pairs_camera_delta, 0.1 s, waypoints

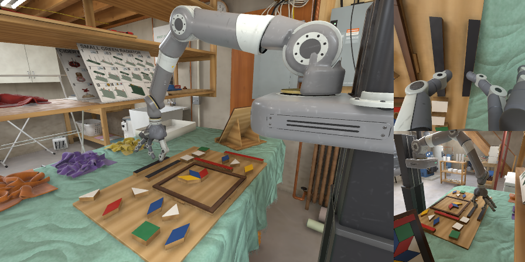R -205 130 1018, -2 96 29, -81 -18 56, 32, tips 0 -29 176, 30 125 157, 0 26 178, -30 125 157. Base. Camera 1259, -2 -97 -26

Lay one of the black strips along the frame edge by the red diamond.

position x=-21 y=+6 z=+12 rotation rx=-0.1 ry=+0.1 rz=+0.8 grip=+1 thumb thumb_x=+0 thumb_y=+0 thumb_z=+0 index index_x=+0 index_y=+1 index_z=+0 middle middle_x=+0 middle_y=+1 middle_z=+0 ring ring_x=+0 ring_y=+1 ring_z=+0 | base forward=+0 left=+0 turn_left=+0.0
